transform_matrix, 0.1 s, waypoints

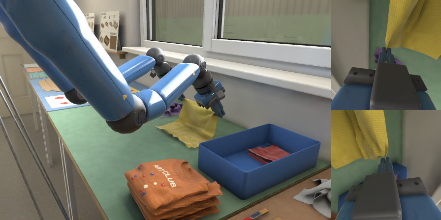R 695 -29 896, 58 0 -82, 82 0 58, 2. L 695 215 897, 57 0 -82, -82 0 -57, 2. Base. Camera 41 -688 1209, 51 80 -32, 84 -54 0
right matrix: 0.001 0.817 0.576 0.695 1.000 0.000 -0.002 -0.029 -0.001 0.576 -0.817 0.896; gripper: 0.002
left matrix: 0.002 -0.818 0.575 0.695 -1.000 -0.002 0.001 0.215 0.000 -0.575 -0.818 0.897; gripper: 0.002
base: 0.000 0.000 0.000

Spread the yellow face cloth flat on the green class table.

right matrix: -0.004 0.780 0.625 0.718 1.000 0.004 0.001 -0.031 -0.002 0.625 -0.780 0.886; gripper: 0.001
left matrix: -0.006 -0.781 0.624 0.718 -1.000 0.007 -0.002 0.213 -0.003 -0.624 -0.781 0.887
